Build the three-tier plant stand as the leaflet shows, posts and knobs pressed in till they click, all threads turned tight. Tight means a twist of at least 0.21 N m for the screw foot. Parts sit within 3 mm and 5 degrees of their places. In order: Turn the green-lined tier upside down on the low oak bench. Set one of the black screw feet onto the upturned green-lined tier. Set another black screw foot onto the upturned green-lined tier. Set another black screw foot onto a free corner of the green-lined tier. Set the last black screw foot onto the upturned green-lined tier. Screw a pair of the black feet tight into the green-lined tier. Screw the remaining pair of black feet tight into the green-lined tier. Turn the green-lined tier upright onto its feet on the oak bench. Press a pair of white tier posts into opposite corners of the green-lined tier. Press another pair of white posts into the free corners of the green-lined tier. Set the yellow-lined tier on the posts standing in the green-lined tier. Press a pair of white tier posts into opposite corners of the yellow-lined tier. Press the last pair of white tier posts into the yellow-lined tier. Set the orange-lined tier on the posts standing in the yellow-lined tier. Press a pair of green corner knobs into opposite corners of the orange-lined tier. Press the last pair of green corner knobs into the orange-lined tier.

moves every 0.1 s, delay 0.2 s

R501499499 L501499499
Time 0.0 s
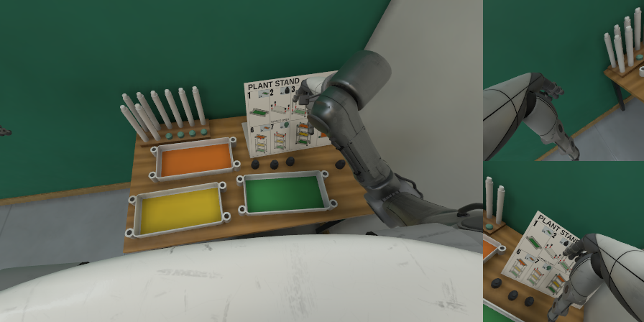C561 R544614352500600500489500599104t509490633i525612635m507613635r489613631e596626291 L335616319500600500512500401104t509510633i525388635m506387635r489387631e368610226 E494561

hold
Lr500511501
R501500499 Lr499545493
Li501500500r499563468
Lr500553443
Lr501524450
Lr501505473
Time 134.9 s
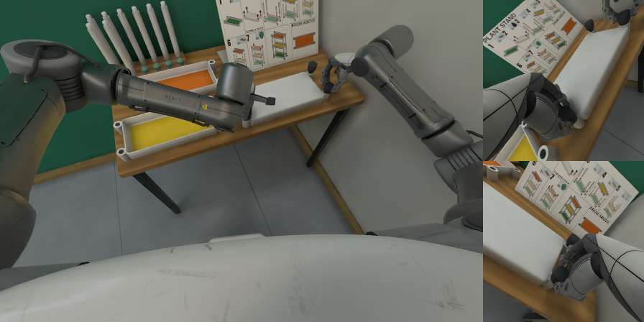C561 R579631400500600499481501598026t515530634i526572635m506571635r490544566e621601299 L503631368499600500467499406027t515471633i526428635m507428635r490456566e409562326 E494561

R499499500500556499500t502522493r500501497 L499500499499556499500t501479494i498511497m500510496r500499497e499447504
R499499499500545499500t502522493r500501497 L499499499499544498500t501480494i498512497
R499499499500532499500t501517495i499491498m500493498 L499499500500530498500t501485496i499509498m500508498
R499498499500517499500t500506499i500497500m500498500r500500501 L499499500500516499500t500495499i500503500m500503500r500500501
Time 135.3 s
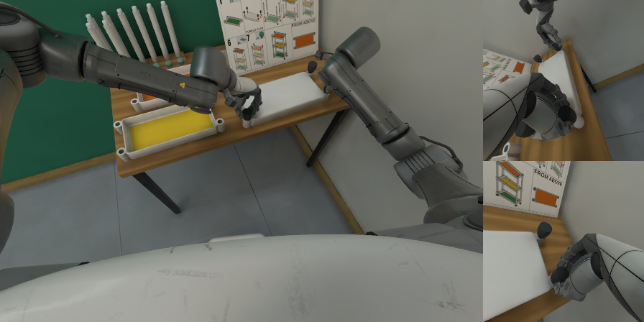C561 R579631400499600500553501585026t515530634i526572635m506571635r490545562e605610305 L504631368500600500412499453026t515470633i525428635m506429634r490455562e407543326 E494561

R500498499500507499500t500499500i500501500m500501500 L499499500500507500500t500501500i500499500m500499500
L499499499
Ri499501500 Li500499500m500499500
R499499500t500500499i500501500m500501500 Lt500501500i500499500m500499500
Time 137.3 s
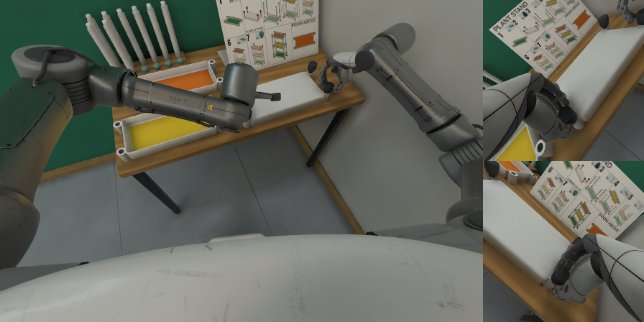C561 R578631401502600499441502581038t514524634i526577636m507578635r490544572e624595301 L503631368502600500510499401036t514475634i526423636m506423635r490457571e415567327 E494561

R499497499500486501500t501504500m500495500 L499500499500486501500t500501500i500502500m500505500
R499498498500496501500t500501500i500501500m500499500 L499500499500496501500t500498499m501500500
R499498497500505500500t501509498i499497499m500496499r500500498 L499500499500505501500t501488498i499505499m500502499r500500499
R500499498500516500500t501517496i499493498m499492497r500500497 L499499499500516500500t502479495i498508498m500505498r500500497e487491500
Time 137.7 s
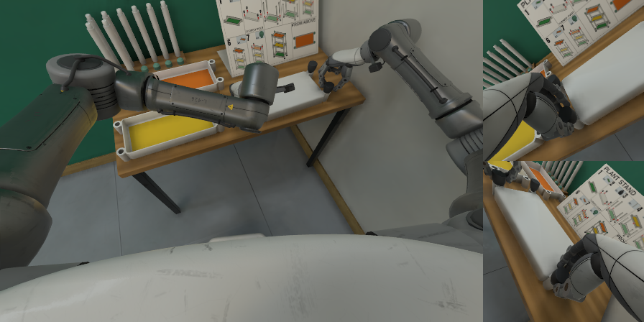C561 R578631401500600500420500560029t515527634i526572636m507572636r490544572e625589304 L503631368501600500539500408030t515474635i526428636m507428635r490457571e425571328 E494561

R499499499500525500500t502519495i499491498m499490496r500500497 L499499499500525500500t502482495
R499499499500536500500t501516496i499493498m499492497r500500497 L499499499500534500500t501483495i499510497m500507497r500500497
R499499499500542499500t501518495i499492498m500491497r500500497 L499500499500539500500t501481495i499512497m500509497r500500497e467485495
R499499499500538499500t501520494i499491497m500490496r500500497 L499499499500536499500t502479493i498513496m500509496r500500497
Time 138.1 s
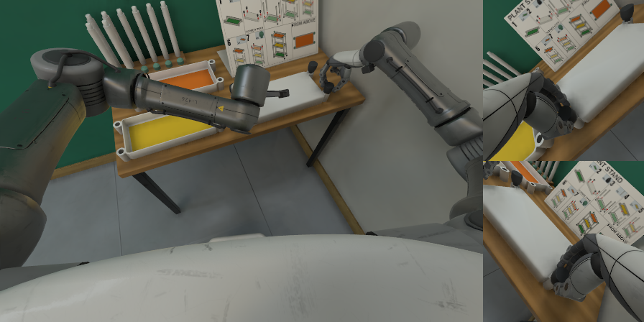C561 R578631400500600499438501578027t515529634i526572635m506572635r490544569e626591302 L503631368500600500515500401026t515470634i526427636m507428635r490457569e420568327 E494561

R499499499501529499500t501516496i499493498m500492497 L499499499500528499500t501483495i498510497m500507497
R499498499501517500500t500505499i499498499m500497499r500500501 L499499499500517499500t500494498i499503499m500502499r500500501
R499498499500508500500t500499500i500501500m499500500r500500502 L499499499500508499500t500501500i500499500m500499500r500500502
Rm500501500 L500499499
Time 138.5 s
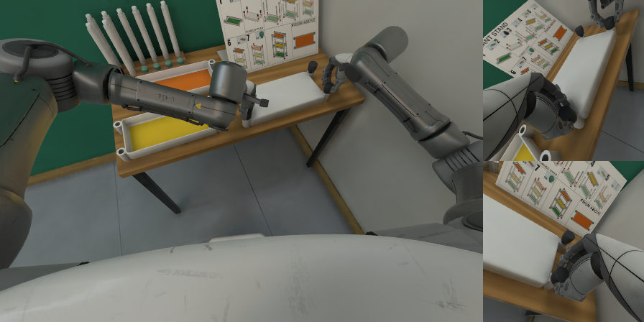C561 R578631400500600500483500599027t515529634i526572635m507572635r490544566e623600299 L503631368500600500469500405027t515471634i526427636m507428635r490457566e409563325 E494561

Rt500499500i500501500m500501500 Lt500501500i500499500m500499500
R499499499i500501500m500502500 Li500499500m500499500
Rt500498500i500503500m500503500 Lt500502500i500497500m500497500
Rt499496500i500505501m500505500r500500501 Lt499505500i500495500m500494500r500500501
Rr500500503 Lm500494500r500500502
